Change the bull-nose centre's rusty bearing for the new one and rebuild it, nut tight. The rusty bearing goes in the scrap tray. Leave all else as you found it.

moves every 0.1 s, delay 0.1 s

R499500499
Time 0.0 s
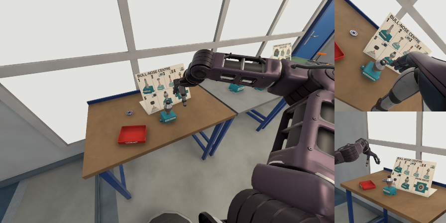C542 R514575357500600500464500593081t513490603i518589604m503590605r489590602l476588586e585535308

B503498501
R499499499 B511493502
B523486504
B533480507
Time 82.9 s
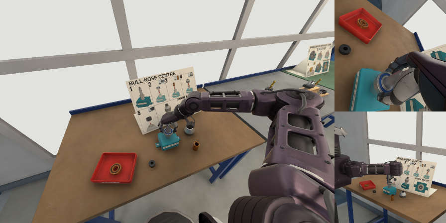C542 R502608337500600500401500515041t512510605i520564605m505564605r492536547l482535543e585551312

Rt501514498i499493499m500491498
Rt500505500i500498500m500497500
Rt500499500i500501500m500501500
R500498499t500497500i500503500m500503500
R500491499t500495500i500505500m500505500
R500480499t501493500i500509500m500509500r500500503l500499503
R499467499501499500500t501496500i500507500m500507500r500499503
R499457499500497500500t500499500i500504500m500504500r500498506l501498505
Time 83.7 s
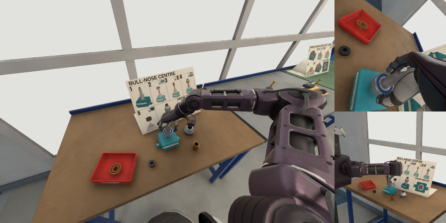C542 R502604337500600500401500515051t512506605i520570605m505570605r492536547l482535543e586549311

R501454498500497500500t500501500r500500504l500500503
R505457497500497500500r500500502l500500503e503484494
R515471495500497500500r500500502e512492488
R527486492500497500500
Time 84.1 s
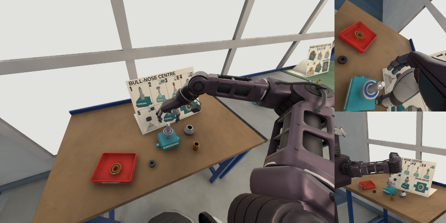C542 R503587336500600500401500511056t513505605i520574605m505574605r492535553l482534548e587544310

R540498488500497500500
R547506486500497499500r500500502l501499501
R549514485499496499500
R546522486499496499500
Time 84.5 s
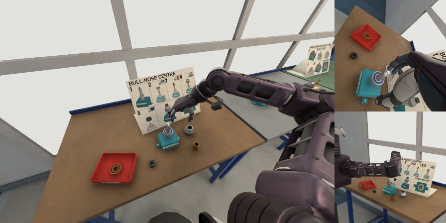C542 R517585332500600501400499507056t513505605i520574605m505574605r492534554l482533549e597548299

R538533488500496500500
R528543491500496500500
R517549495500496499500
R509550497500497499500
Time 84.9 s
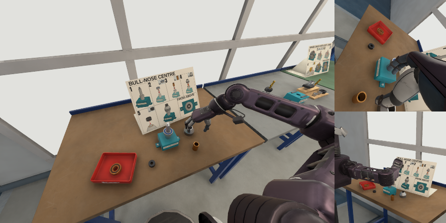C542 R533597328499600500400499501056t513505605i520574605m505574605r492534555l482533550e606556286

R503542499500498499500
R500530499
R499516500500499500500
hold
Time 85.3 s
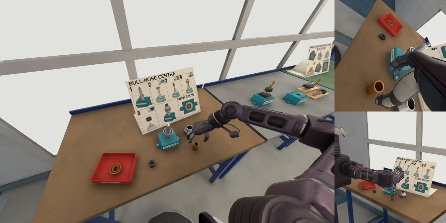C542 R536614327500600500400500498056t513505605i520574605m505574605r492534555l482533550e606558286

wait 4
R499499500
hold
hold
hold
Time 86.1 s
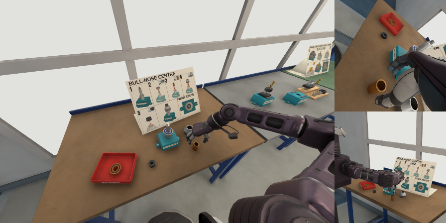C542 R536616327500600500400500498056t513505605i520574605m505574605r492534555l482533550e606558286

R499509500t500505500i500495500m500495500
R500518500
R500521500i500495500m500495500
R500517500t500504500i500496500m500496500
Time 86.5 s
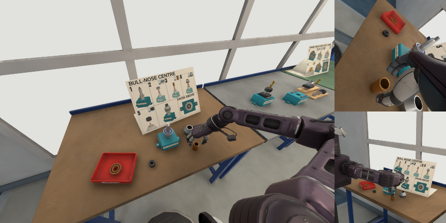C542 R536620328500600500400500498048t513509605i520569605m505569605r492534555l482533550e605558287

R499509500t500505500
R499503499t500502500
Rt500506499i499496499m500496499r500500499
R499500499t500499500i500499500m501500500r499500500
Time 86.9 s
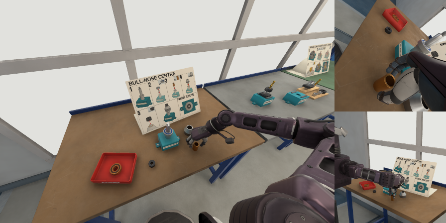C542 R536624328500600500400500498041t513513605i520566605m505566605r492534555l482533550e605558288

Rt500499500i500501500m500501500
Rt500504500i500496500m500496500
Rt500505500i500495500
Rm500495500r501500500
Rt500504500i500496500m500495500
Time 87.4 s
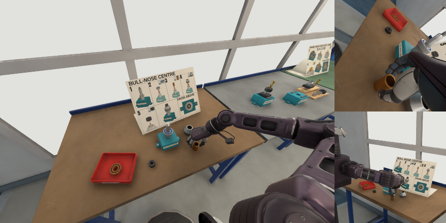C542 R536624328500600500400500498031t513517604i520561605m505561605r491534555l482533550e605558288

Rt500504500i500495500m500495500
Rm500495500
Rt500504500i500495500m500495500
Rt500499500i500495500m501500500
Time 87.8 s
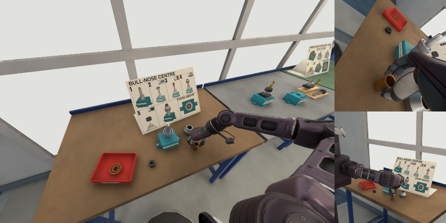C542 R536624328500600500400500498024t513520605i520557605m505557605r492534555l482533550e605558288

Rt500501500i500499500m500499500
Rt500507498i499498499m500497498r500500499
Rt501514497i499496499m499494498r500500497l500500498
Rt501509498i500498499m500496499
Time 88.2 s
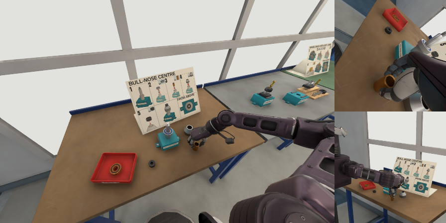C542 R536624328500600500400500498022t513521604i520555605m505556605r492534555l482533550e605558288

R499495500t501509498i500496499m500496499l501500498
R499486500t501510498m500495499r499500498l501500498
R499474500t500511498i499494499m500493498r499500498
R498462499r500500498l500500498
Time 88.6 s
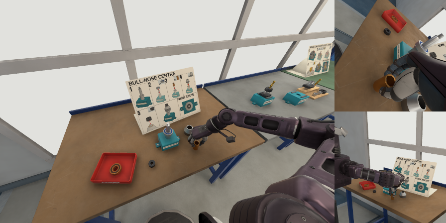C542 R536620328500600500400500498021t513522604i520555605m505556606r492534552l483533547e605558288

R494454500t501513497i499493498r500500498l500500498
R489450502t501515496m499492497r500500498
R482450504r500500498l500501498
R475453507r500501498
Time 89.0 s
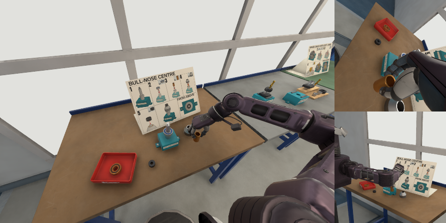C542 R533602328500600500400500498020t513522605i520554605m505555605r492534549l482533545e606557287

R467458509e482482527
R460464510l500501499e477477532
R456470511e473477533
R454474512e468477533
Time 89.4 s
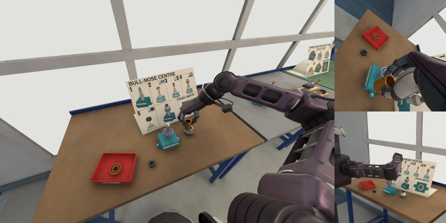C542 R520586332500600500400500497020t513522605i520554605m505555605r492535548l482534543e599550297

R457480511r500501499l500501500
R464489509
R474500505
R486511503
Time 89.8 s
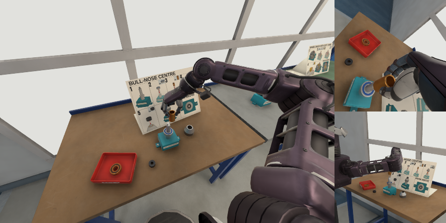C542 R503579336500600500400500497020t513522605i520554605m505555605r492535547l482535543e585541310

R494513501
R498508499
hold
hold
